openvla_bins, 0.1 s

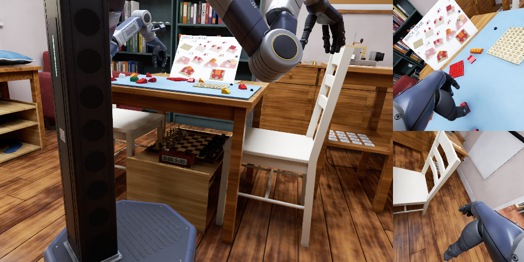R 359 -248 807, -6 95 30, 90 -8 42, 96, tips 15 -12 123, 21 106 124, 4 106 125, -13 107 122, -28 104 102. L -186 -333 1355, -6 95 29, -53 22 -82, 29, tips 15 -16 125, 15 -77 125, 6 -43 74, -10 -40 66, -21 -39 60. Base. Camera 912, 5 -95 -30

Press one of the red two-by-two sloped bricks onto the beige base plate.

128 128 128 128 128 128 255 128 128 128 128 128 128 128 128 128 128 128 128 128 128 128 120 135 133 129 123 127 86 128 128 128 128 128 128 128 128 128 128 128 128 128 128 128 128 128 128
